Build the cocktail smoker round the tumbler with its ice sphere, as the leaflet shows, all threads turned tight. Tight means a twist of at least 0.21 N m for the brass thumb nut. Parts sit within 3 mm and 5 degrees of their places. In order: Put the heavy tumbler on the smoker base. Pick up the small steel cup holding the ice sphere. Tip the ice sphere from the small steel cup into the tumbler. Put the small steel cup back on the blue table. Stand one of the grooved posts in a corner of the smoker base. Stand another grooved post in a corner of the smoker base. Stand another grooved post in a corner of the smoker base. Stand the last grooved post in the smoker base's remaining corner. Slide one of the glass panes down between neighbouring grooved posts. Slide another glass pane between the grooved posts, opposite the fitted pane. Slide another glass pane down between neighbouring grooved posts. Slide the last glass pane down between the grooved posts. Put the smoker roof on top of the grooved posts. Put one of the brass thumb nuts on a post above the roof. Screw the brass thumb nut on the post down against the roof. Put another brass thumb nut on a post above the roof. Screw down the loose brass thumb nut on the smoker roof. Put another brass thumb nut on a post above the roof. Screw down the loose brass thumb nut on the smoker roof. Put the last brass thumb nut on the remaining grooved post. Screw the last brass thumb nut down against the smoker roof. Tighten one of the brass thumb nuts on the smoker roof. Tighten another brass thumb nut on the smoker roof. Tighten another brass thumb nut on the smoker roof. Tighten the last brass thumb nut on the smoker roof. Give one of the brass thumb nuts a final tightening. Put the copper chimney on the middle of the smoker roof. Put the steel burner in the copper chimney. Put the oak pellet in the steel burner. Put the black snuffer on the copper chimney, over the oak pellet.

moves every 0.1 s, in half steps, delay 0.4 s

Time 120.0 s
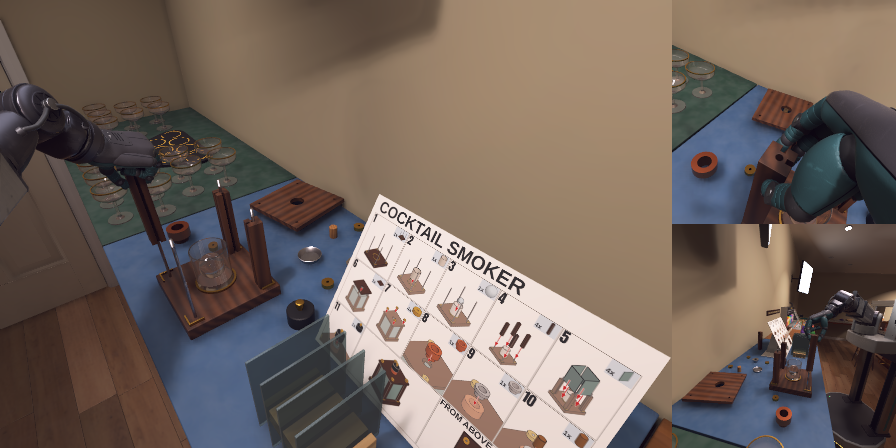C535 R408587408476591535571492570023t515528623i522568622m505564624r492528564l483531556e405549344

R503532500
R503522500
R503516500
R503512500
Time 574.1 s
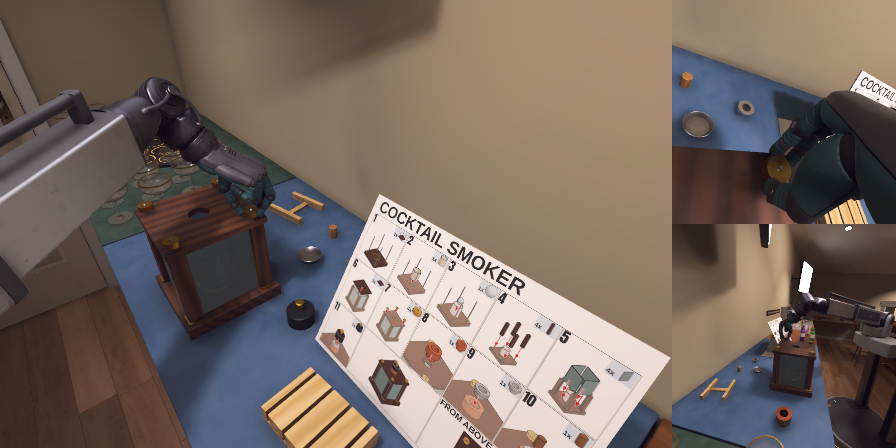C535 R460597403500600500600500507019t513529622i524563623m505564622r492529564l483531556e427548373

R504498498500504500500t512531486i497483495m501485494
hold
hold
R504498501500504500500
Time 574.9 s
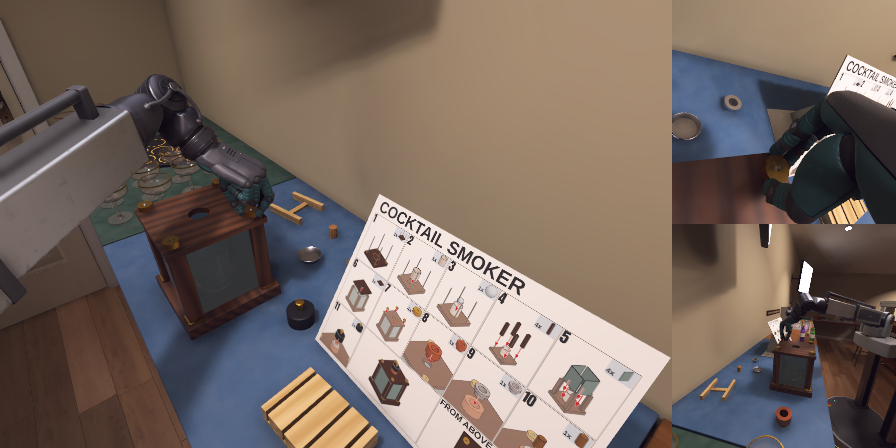C535 R460597403500600500600500495019t514529622i524564623m507563623r492529564l483531556e427548376

R503498502499516502500
R503498502499512502500
R504498501502506501500
hold
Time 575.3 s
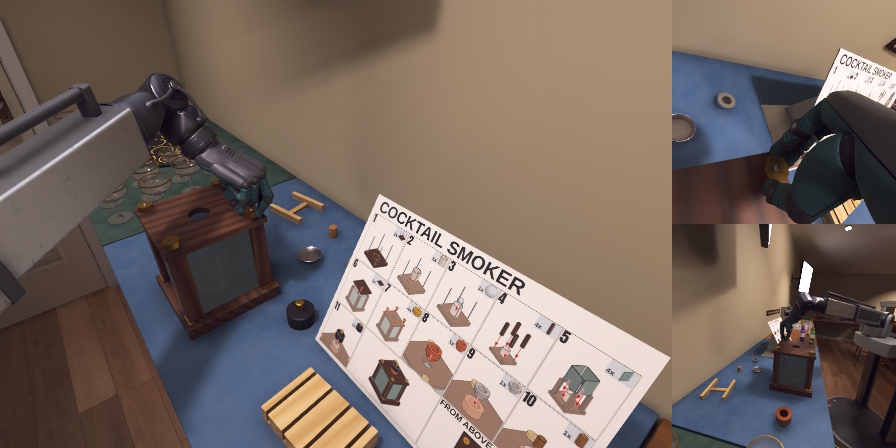C535 R460597402501600500599499485019t513529622i524564623m507563623r492529564l483531556e427548379

Rt505531485
hold
hold
Rt504531486i498483495
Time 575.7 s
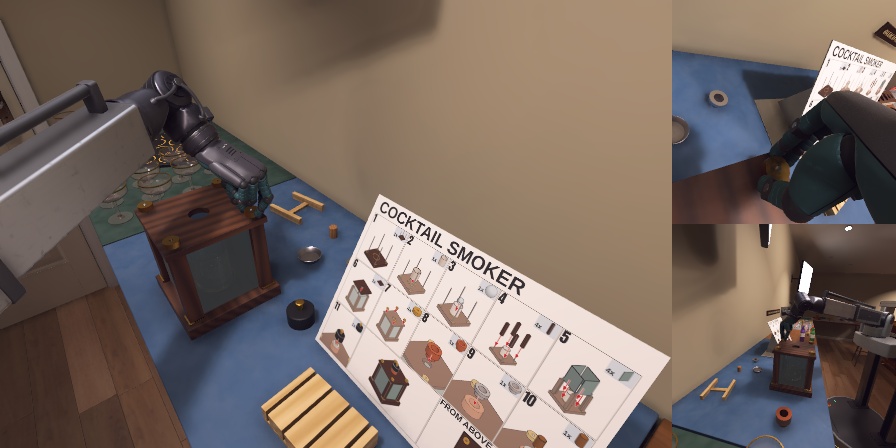C535 R460597403500600500598500479019t520529622i523563623m507563623r492529564l483531556e427548380

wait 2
Rt501517494i498491498m499493497
Rt501500500i499500500m500499500r500500501
Rt500499500i499501500m500501500r500500501
Rr500500499
Rt501500500i500501500m500501500r500500499
Rm500501500
Rt501496499i500505499m500505499r500500501l500500501
Rt498494499i500508500m500509500r499500503l500500506
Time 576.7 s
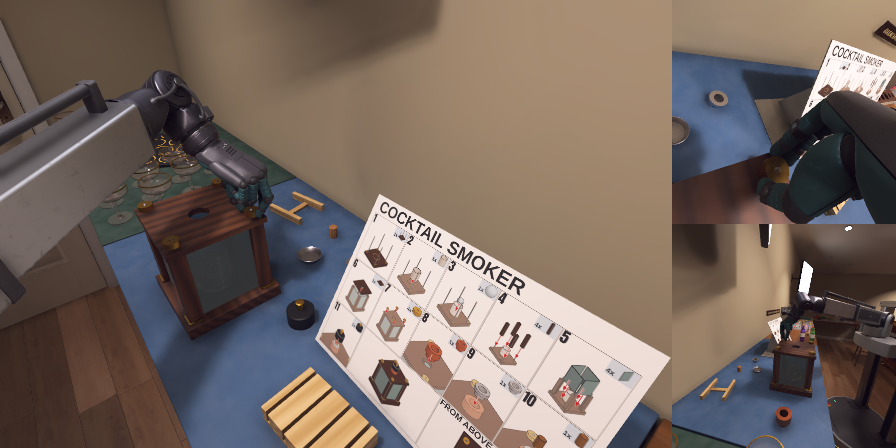C535 R460596403500600500598500478024t519526622i523565623m507565623r493529565l483531556e428548380

Rt496495499m500506500r499502509l500499507
Rt496499500i501503500l499501509
Rr499501506l499501505
Rr500501504l500501503
Rt499501500r500501503l500501502
Rr500501503l500501505
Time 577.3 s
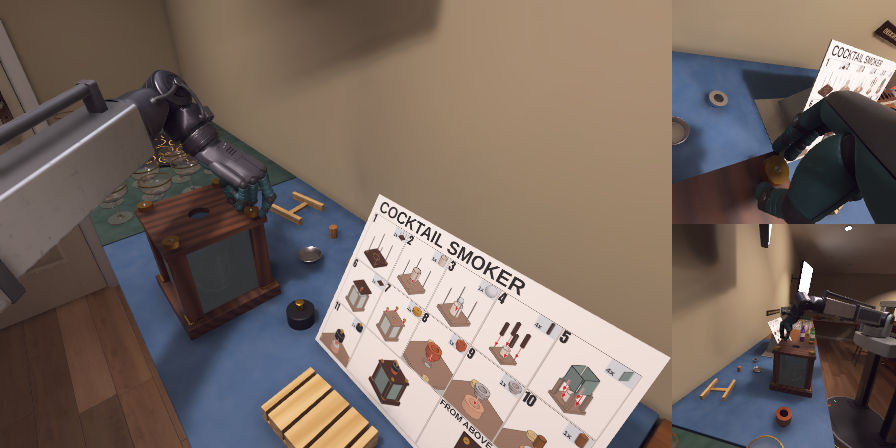C535 R460596403500600500598500478036t517521622i523572623m507572623r492529571l483530562e427548380

hold
hold
R503498500
hold
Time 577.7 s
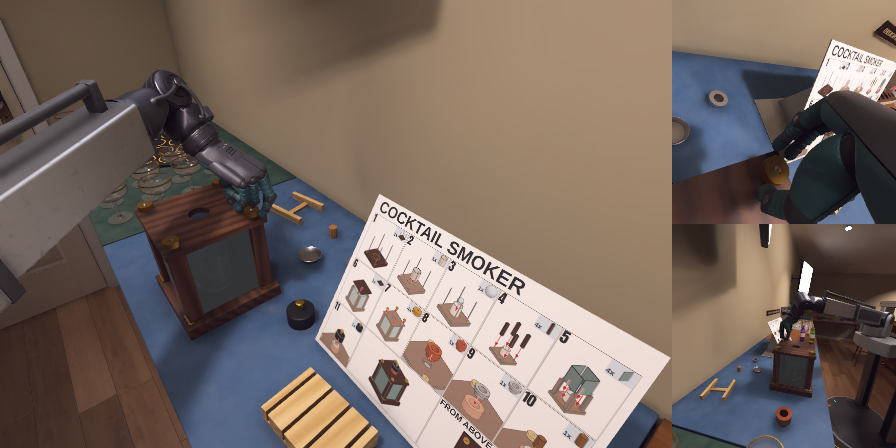C535 R460596403500600500598500478035t515522622i524572623m507572623r492531577l482532567e427548380

hold
R503500500500478500500
R503500500500442500500
R501500498500416500500
R500500500500408500500
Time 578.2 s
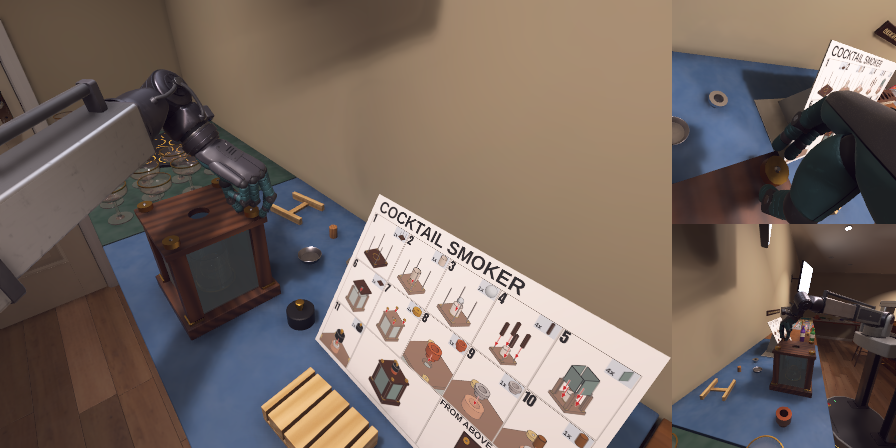C535 R460596403500600500598500478034t515522622i524572623m507572623r491531578l482532570e428548380

R502500501500408500500
R503500500501406498500
R503498500503426500500
R503498500503464500500
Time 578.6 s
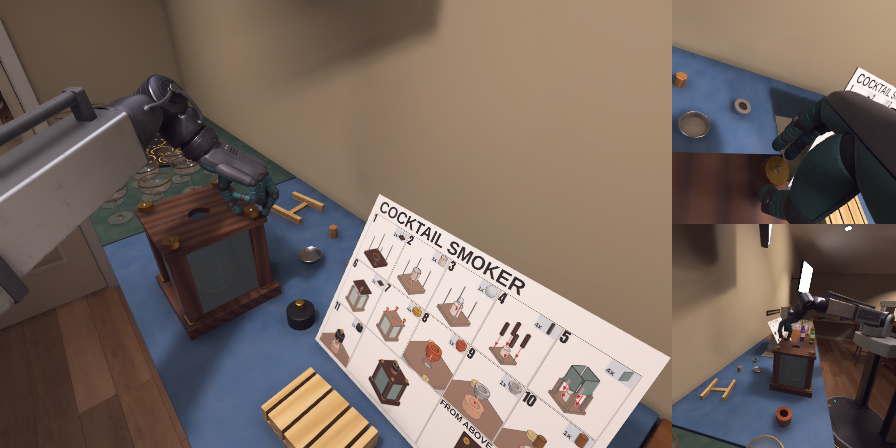C535 R460596403500600500597500523034t515522622i524572623m507572623r491531578l482532570e429548366

hold
hold
hold
hold
